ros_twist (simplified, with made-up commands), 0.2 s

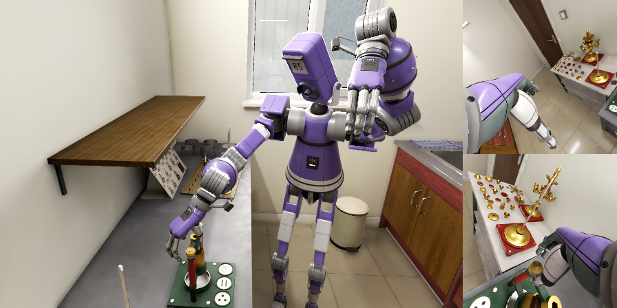R 700 -261 214, 0 0 -100, 82 -57 0, 44, tips 13 16 124, 24 75 125, 6 75 126, -10 41 66. L 585 121 620, 0 0 -100, -100 0 0, 96, tips 15 12 123, 21 -106 124, 4 -106 125, -13 -107 122. Base. Camera 1231 105 783, -85 -36 -38, -39 92 0

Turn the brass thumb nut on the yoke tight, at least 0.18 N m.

right_twist: {linear: {x: 0.000, y: 0.000, z: 0.000}, angular: {x: 0.00, y: 0.00, z: 0.00}}
right_gripper: {position: 0.029}
right_thumb: {thumb_x: 0.006, thumb_y: 0.011, thumb_z: 0.001}
right_index: {index_x: 0.000, index_y: 0.000, index_z: 0.000}
right_middle: {middle_x: 0.000, middle_y: 0.000, middle_z: 0.000}
right_ring: {ring_x: 0.000, ring_y: 0.000, ring_z: 0.000}
left_twist: {linear: {x: 0.000, y: 0.000, z: 0.000}, angular: {x: 0.00, y: 0.00, z: 0.00}}
left_gripper: {position: 0.096}
left_thumb: {thumb_x: 0.000, thumb_y: 0.000, thumb_z: 0.000}
left_index: {index_x: 0.000, index_y: 0.000, index_z: 0.000}
left_middle: {middle_x: 0.000, middle_y: 0.000, middle_z: 0.000}
left_ring: {ring_x: 0.000, ring_y: 0.000, ring_z: 0.000}
cmd_vel: {linear: {x: 0.000, y: 0.000}, angular: {z: 0.00}}
